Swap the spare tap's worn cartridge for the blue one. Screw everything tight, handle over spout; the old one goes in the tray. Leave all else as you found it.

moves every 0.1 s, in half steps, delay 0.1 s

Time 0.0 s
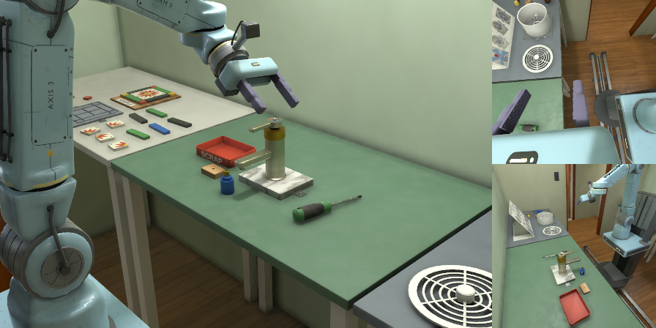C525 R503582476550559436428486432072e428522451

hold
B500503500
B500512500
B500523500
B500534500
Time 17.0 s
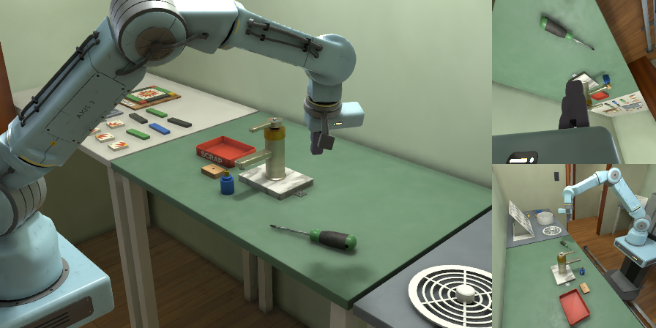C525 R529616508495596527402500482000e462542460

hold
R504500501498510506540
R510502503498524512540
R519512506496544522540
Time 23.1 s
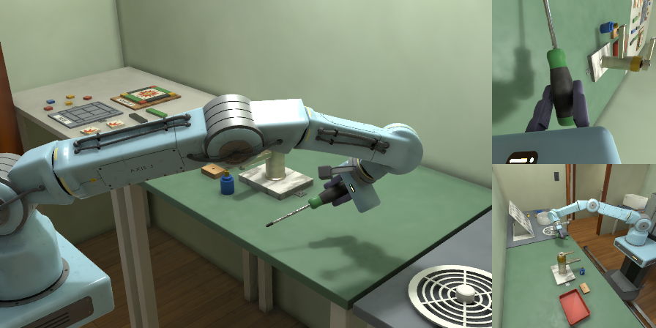C525 R536642525443562554450421537029e489590474

R483458528587442453500e502508465
R480460532586448450500e501510461
R480462532586454448500e501510463
R480468534584460448500
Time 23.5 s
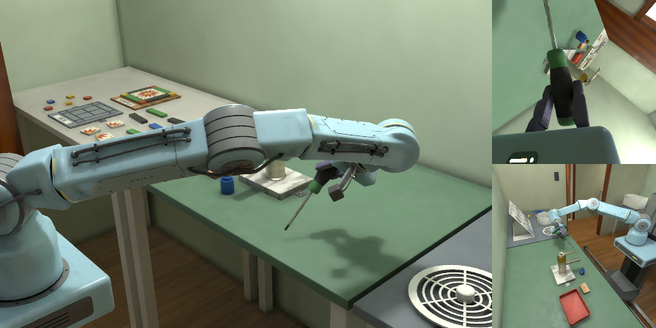C525 R532633532439545565422449463029e489592467

R480480534575466451500
R481496530560476461500
R484510525539486474500
R490522514520492487500
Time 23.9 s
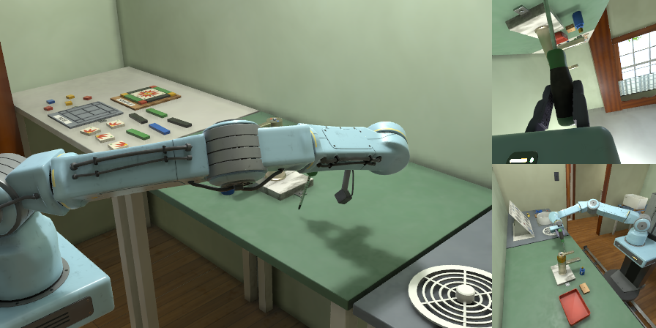C525 R528631538438533571424496435029e490597463

R496524507507498496500
R499518502
R501510498500500500500
R501506498
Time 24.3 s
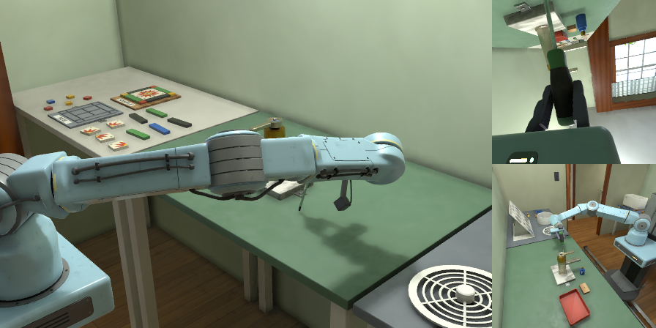C525 R527635539438532572424500434029e490599463

R500502500
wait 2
R500502500
R500504500
hold
R500506500
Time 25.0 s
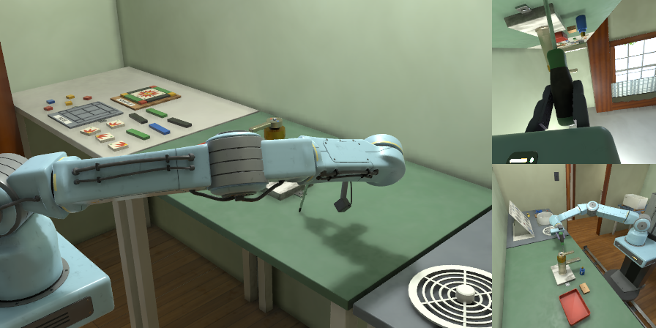C525 R527635539438532572425500434029e491600463

hold
hold
R499506502495500496500
R499506502488500490500
R500508500479500481500
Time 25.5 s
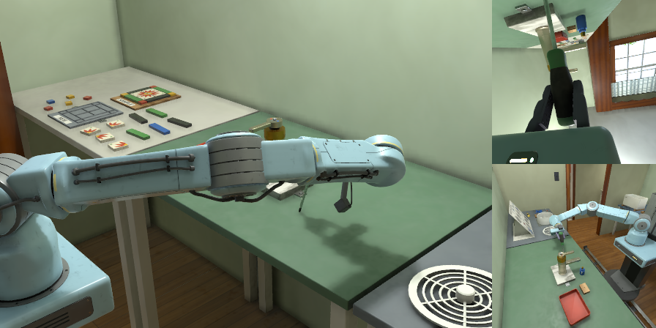C525 R527635539438534571425500434029e490598463

R503508497470500474500
R503510497465500471500
R503510497464500468500
R503510497462500466500
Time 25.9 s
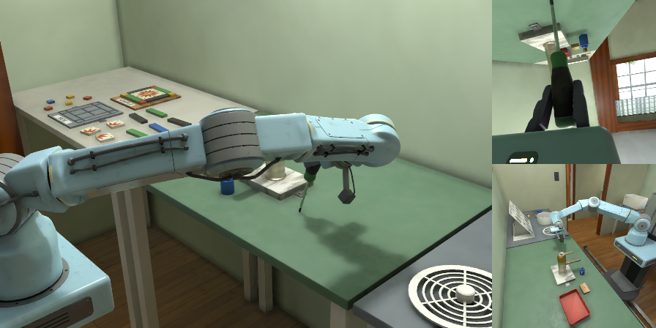C525 R528636539447558561425500434029e488585465

R503510497462500466500
R505510497460500465500
R506510495462502468500
R506510495464502468500
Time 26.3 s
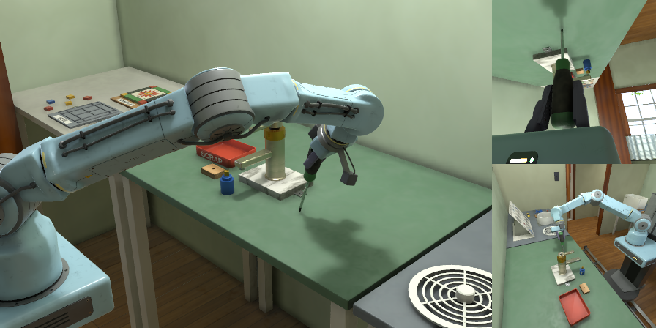C525 R528637538463583542425500434029e483572471

R504510495465500469500
R501504496469500476500
R503496497478500483500
R503482497
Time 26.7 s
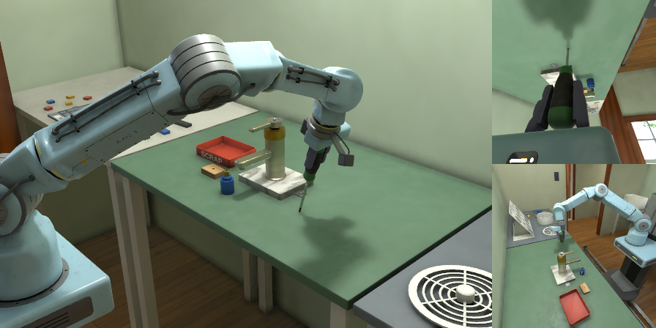C525 R529637537480595524424501435029e478563477

R501472498495500496500
R500470500498500499500
R500480500
R499492502
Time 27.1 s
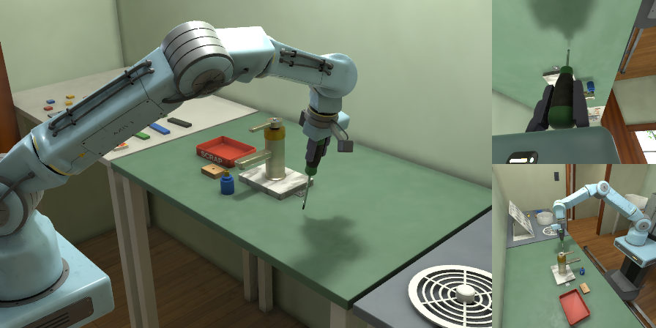C525 R529631537483596520424500435029e476560478

R500496500
hold
R500500500
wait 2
R500494500
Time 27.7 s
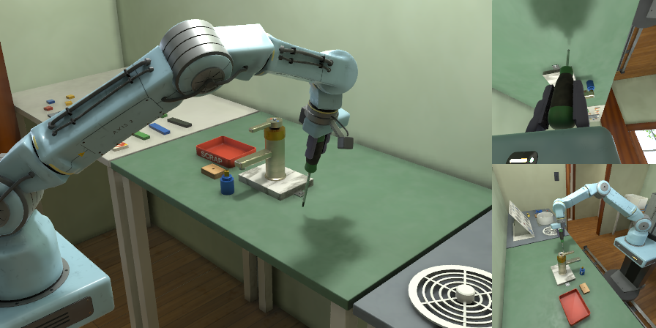C525 R529631537482596520424500435029e476560478

R500482500e504486495
R500466500e504468495
R500456500e501456498
R500460500e500458500
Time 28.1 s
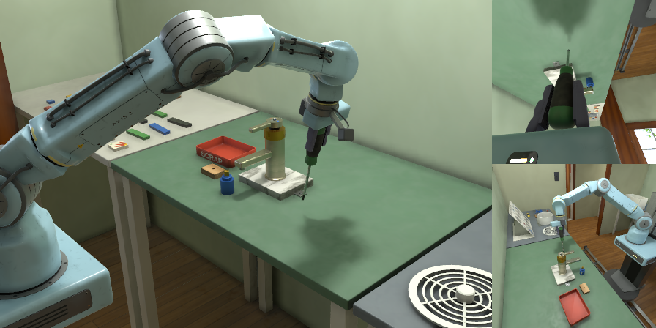C525 R529624537482596520424500434029e476554478

R500470500e500468500
R500486500e500484500
hold
hold
